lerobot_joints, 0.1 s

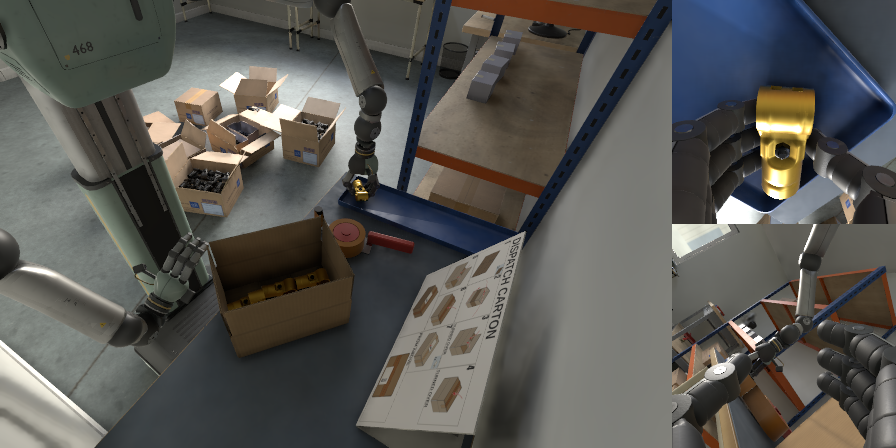R joints 20 26 -83 49 -37 94 11, 268 -48 95, -4 89 46, 43 -40 81, 50, tips 0 -34 145, 23 33 146, 0 33 147, -23 33 147. L joints 71 61 -117 84 -46 -5 158, 437 449 26, 0 -1 -100, -71 -70 1, 26, tips 0 22 144, 23 -19 147, 0 -21 146, -23 -21 147. Torso joints 876. Base. Camera 860 -330 776, -38 58 -72, 82 58 4
{"right_j1.pos": 19.6, "right_j2.pos": 26.4, "right_j3.pos": -83.3, "right_j4.pos": 49.0, "right_j5.pos": -37.4, "right_j6.pos": 94.5, "right_j7.pos": 11.0, "right_grip.pos": 40, "right_thumb_x.pos": 0.0, "right_thumb_y.pos": -34.2, "right_thumb_z.pos": 144.7, "right_index_x.pos": 23.0, "right_index_y.pos": 33.5, "right_index_z.pos": 146.4, "right_middle_x.pos": 0.0, "right_middle_y.pos": 33.4, "right_middle_z.pos": 146.7, "right_ring_x.pos": -23.0, "right_ring_y.pos": 33.4, "right_ring_z.pos": 146.5, "left_j1.pos": 71.0, "left_j2.pos": 60.9, "left_j3.pos": -116.8, "left_j4.pos": 84.5, "left_j5.pos": -45.9, "left_j6.pos": -4.8, "left_j7.pos": 158.1, "left_grip.pos": 20, "left_thumb_x.pos": 0.0, "left_thumb_y.pos": 21.9, "left_thumb_z.pos": 144.4, "left_index_x.pos": 23.0, "left_index_y.pos": -18.9, "left_index_z.pos": 146.6, "left_middle_x.pos": 0.0, "left_middle_y.pos": -21.5, "left_middle_z.pos": 146.4, "left_ring_x.pos": -23.0, "left_ring_y.pos": -20.5, "left_ring_z.pos": 146.6, "t1.pos": 876.3, "forward.pos": 0.0, "left.pos": 0.0, "turn_left.pos": 0.0}

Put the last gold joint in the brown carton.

{"right_j1.pos": 19.6, "right_j2.pos": 26.4, "right_j3.pos": -83.3, "right_j4.pos": 49.0, "right_j5.pos": -37.4, "right_j6.pos": 94.5, "right_j7.pos": 11.0, "right_grip.pos": 40, "right_thumb_x.pos": 0.0, "right_thumb_y.pos": -34.6, "right_thumb_z.pos": 144.8, "right_index_x.pos": 23.0, "right_index_y.pos": 33.9, "right_index_z.pos": 146.4, "right_middle_x.pos": 0.0, "right_middle_y.pos": 34.0, "right_middle_z.pos": 146.6, "right_ring_x.pos": -23.0, "right_ring_y.pos": 33.0, "right_ring_z.pos": 146.5, "left_j1.pos": 73.4, "left_j2.pos": 63.3, "left_j3.pos": -115.7, "left_j4.pos": 87.9, "left_j5.pos": -49.0, "left_j6.pos": -5.6, "left_j7.pos": 158.5, "left_grip.pos": 9, "left_thumb_x.pos": 0.0, "left_thumb_y.pos": 0.9, "left_thumb_z.pos": 135.9, "left_index_x.pos": 23.0, "left_index_y.pos": -7.7, "left_index_z.pos": 142.7, "left_middle_x.pos": 0.0, "left_middle_y.pos": -9.7, "left_middle_z.pos": 142.6, "left_ring_x.pos": -23.0, "left_ring_y.pos": -7.6, "left_ring_z.pos": 142.6, "t1.pos": 876.5, "forward.pos": 0.0, "left.pos": 0.1, "turn_left.pos": 0.0}
